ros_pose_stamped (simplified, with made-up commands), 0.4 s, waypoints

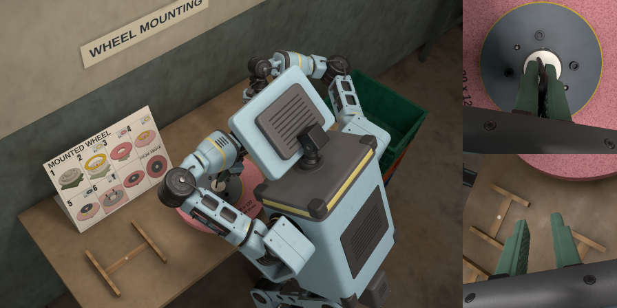R 423 -183 203, -36 41 -84, 88 46 -16, 24. L 391 85 169, 16 31 -94, 88 -48 -1, 6. Base. Camera -183 931 1733, 31 -49 -81, -79 -61 6
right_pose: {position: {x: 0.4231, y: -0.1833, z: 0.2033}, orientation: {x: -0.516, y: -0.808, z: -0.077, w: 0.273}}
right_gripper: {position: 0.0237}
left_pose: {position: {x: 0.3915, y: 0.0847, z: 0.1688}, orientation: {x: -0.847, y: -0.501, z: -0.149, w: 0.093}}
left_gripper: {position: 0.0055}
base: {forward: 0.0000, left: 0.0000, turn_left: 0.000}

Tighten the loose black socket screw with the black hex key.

right_pose: {position: {x: 0.4231, y: -0.1833, z: 0.2034}, orientation: {x: -0.516, y: -0.808, z: -0.077, w: 0.273}}
left_pose: {position: {x: 0.3768, y: 0.0839, z: 0.1676}, orientation: {x: -0.761, y: -0.622, z: -0.140, w: 0.118}}
left_gripper: {position: 0.0001}
base: {forward: -0.0001, left: 0.0001, turn_left: 0.000}
